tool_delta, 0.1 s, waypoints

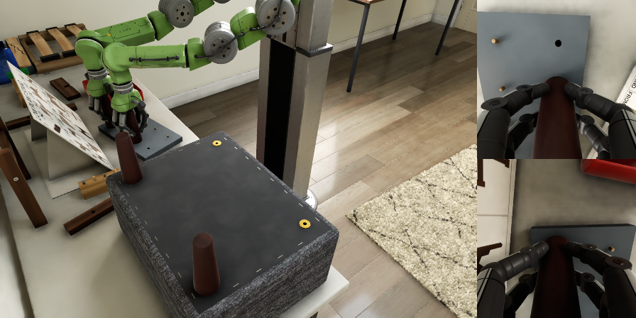R -463 677 1071, 0 100 0, 66 0 75, 17, tips 19 -16 146, 18 17 146, -18 18 146, -18 -18 146. L -356 678 978, 0 100 1, -65 1 -76, 17, tips 20 16 145, 18 -16 146, -18 -17 146, -18 18 146. Base. Camera 744, 0 64 77, 100 0 0

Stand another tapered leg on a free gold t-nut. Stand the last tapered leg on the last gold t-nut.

R500500490500500502486t499512495i500481492m500480492r500521492 L500500488501500500486t499482491i500527487m500528487r500473487 B499499500
